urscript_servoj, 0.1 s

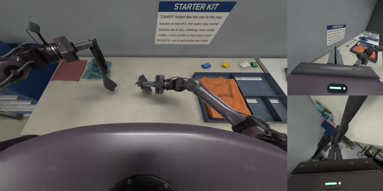R joints 19 44 -41 101 -39 19 -13, 463 -7 197, 20 95 -24, -73 -2 -68, 2. L joints 111 97 -118 118 -8 28 -101, 526 246 432, 61 -78 -15, -78 -62 0, 3. Torso joints 843. Base. Head 0 63. Camera 118 1 714, 45 0 -89, 0 -100 0
servoj([0.3261, 0.7639, -0.7144, 1.7570, -0.6781, 0.3256, -0.2233]) # right
rq_move(250) # right
servoj([1.9437, 1.6872, -2.0643, 2.0649, -0.1321, 0.4932, -1.7620]) # left
rq_move(247) # left
set_torso([0.843])
set_base([0.000, 0.000, 0.0000])
set_head([-0.0010, 1.0998])

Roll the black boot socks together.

servoj([0.2541, 0.8019, -0.7416, 1.8064, -0.6097, 0.2938, -0.3473]) # right
rq_move(255) # right
servoj([1.9435, 1.6857, -2.0645, 2.0632, -0.1315, 0.4941, -1.7617]) # left
rq_move(251) # left
set_head([0.0007, 1.0994])
